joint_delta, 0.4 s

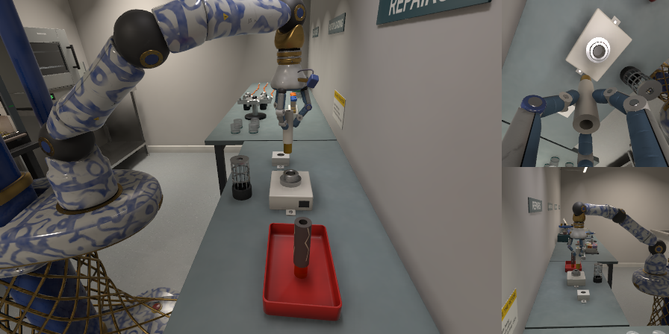R joints 29 51 67 61 -46 92 -147, 616 3 194, 0 -1 -100, -99 16 0, 21, tips 0 -18 145, 16 10 145, -16 10 145. Torso joints 525. Camera 436 -636 388, 10 89 -44, 99 -14 -5

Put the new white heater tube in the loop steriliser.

R575494490539508471509486t500523487i471483479m529483479
